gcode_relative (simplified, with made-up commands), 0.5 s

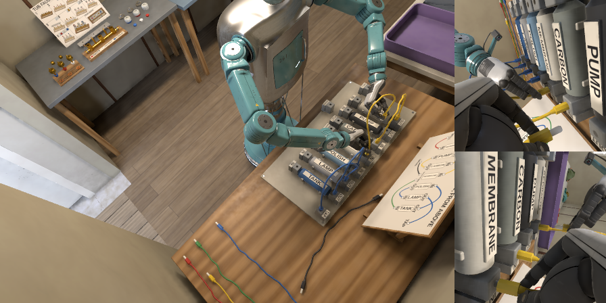R 599 -91 104, 78 13 -61, -16 99 2, 0, tips 11 41 124, 16 57 127, 6 44 63. L 566 61 146, 86 -16 -48, 18 98 0, 3, tips 17 -35 124, 16 -60 126, 6 -45 62. Base. Camera 678 -722 1147, -45 22 -87, 71 68 -20

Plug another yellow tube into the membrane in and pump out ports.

T1 G91 G1 X1.3 Y-1.9 Z-0.8
T2 G91 G1 X-0.4 Y0.1 Z-0.4 A0.0 B0.0 C0.0 S0.0
T2 M100 (index) 0.6 1.4 -0.7
